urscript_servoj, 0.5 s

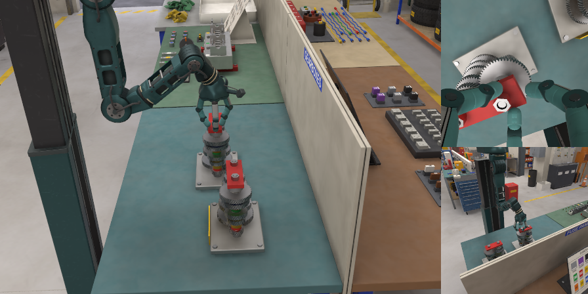R joints 8 -6 133 21 -93 155, 372 -1 222, 0 0 -100, -90 -43 0, 32, tips 0 -26 153, 21 12 152, -21 12 153. Torso joints 829. Base. Camera 201 -1336 914, 12 86 -50, 99 -16 -4
servoj([0.1379, -0.0965, 2.3269, 0.3622, -1.6186, 2.6967])
rq_move(200)
set_thumb([0.000, -0.026, 0.153])
set_index([0.021, 0.012, 0.152])
set_middle([-0.021, 0.012, 0.153])
set_torso([0.829])
set_base([0.000, 0.000, 0.0000])

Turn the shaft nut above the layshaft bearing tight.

servoj([0.0394, -0.0430, 2.2710, 0.3022, -1.5915, 2.7700])
rq_move(201)
set_thumb([0.000, -0.024, 0.153])
set_middle([-0.021, 0.011, 0.152])
set_base([0.000, 0.000, -0.0003])
